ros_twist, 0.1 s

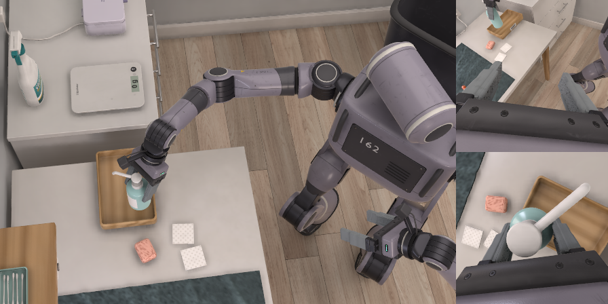R 591 -483 149, 42 -7 -91, -16 -99 0, 61. L 403 52 326, -2 -83 -56, -91 24 -32, 94. Camera 1089 77 1706, -41 -25 -88, -59 80 6

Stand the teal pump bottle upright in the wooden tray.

right_twist: {linear: {x: 0.057, y: -0.117, z: -0.091}, angular: {x: 0.02, y: 0.00, z: -0.06}}
right_gripper: {position: 0.051}
left_twist: {linear: {x: 0.000, y: 0.000, z: 0.000}, angular: {x: 0.00, y: 0.00, z: 0.00}}
left_gripper: {position: 0.094}
